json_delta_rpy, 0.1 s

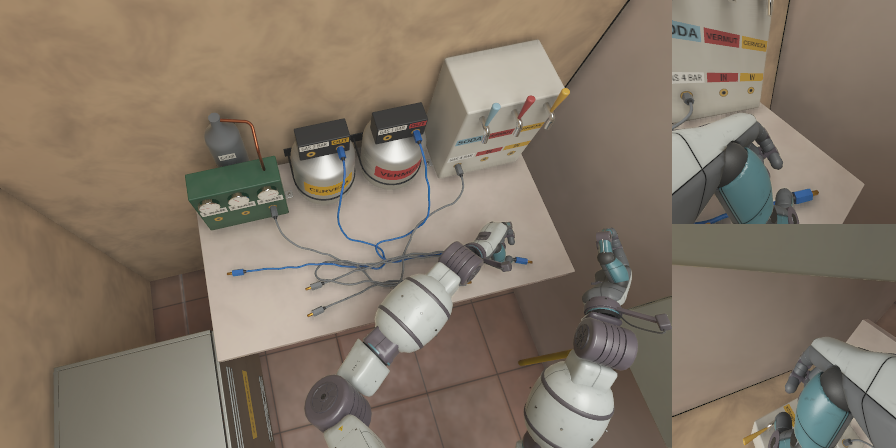R 698 -123 357, 95 18 25, 31 -61 -73, 17, tips 24 32 133, 25 85 136, 9 54 93. L 734 -32 57, -9 -67 -73, -99 13 0, 17, tips 24 -32 133, 25 -84 135, 9 -54 93. Base. Camera 311 420 1243, 36 3 -93, 9 -100 0

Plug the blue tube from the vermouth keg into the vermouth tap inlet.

{"left": {"position": {"x": 0.1, "y": -0.3, "z": -0.4}, "rotation": {"roll": 0.1, "pitch": 0.1, "yaw": -0.3}}}
